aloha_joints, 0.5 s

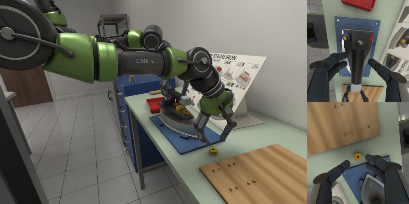R joints -3 3 79 -16 -44 -154, 538 -217 58, 0 0 -100, -97 26 0, 36, tips 0 -27 146, 12 25 146, -12 26 146. L joints -28 6 88 -20 -55 -146, 532 8 137, 4 -4 -100, 100 -2 4, 49, tips 0 34 145, 12 -33 146, -12 -33 146. Torso joints 820. Base. Camera 235 -558 344, 31 89 -35, 93 -35 -8
[-0.497, 0.105, 1.531, -0.346, -0.967, -2.555, 0.39, 0.000, 0.034, 0.145, 0.012, -0.033, 0.146, -0.012, -0.033, 0.146, -0.056, 0.047, 1.379, -0.288, -0.775, -2.686, 0.28, 0.000, -0.027, 0.146, 0.012, 0.025, 0.146, -0.012, 0.026, 0.146, 0.820, 0.000, 0.000, 0.000]

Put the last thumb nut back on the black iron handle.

[-0.497, 0.104, 1.561, -0.339, -0.994, -2.567, 0.39, 0.000, 0.034, 0.145, 0.012, -0.033, 0.146, -0.012, -0.033, 0.146, -0.055, 0.047, 1.380, -0.285, -0.774, -2.686, 0.28, 0.000, -0.027, 0.146, 0.012, 0.026, 0.147, -0.012, 0.026, 0.146, 0.820, 0.000, 0.000, 0.000]
